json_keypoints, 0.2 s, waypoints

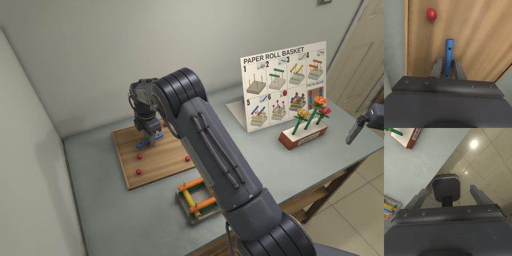R 442 -58 1049, 0 0 -100, 0 -100 0, 110. L 427 625 848, 0 0 -100, -60 -80 0, 29. Base. Camera -128 320 1557, 67 17 -72, 28 -96 4
{"right": {"points": [441.8, -57.7, 1169.0, 441.6, 7.1, 1048.9, 441.6, -122.9, 1049.1]}, "left": {"points": [427.1, 625.5, 968.2, 412.5, 605.3, 848.3, 441.8, 644.7, 848.1]}, "base": [0.0, 0.0, 0.000]}

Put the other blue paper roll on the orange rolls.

{"right": {"points": [441.7, -57.9, 1169.0, 441.5, 7.0, 1049.0, 441.6, -123.0, 1049.1]}, "left": {"points": [427.1, 625.4, 962.8, 412.8, 605.4, 842.8, 442.2, 644.8, 842.8]}}
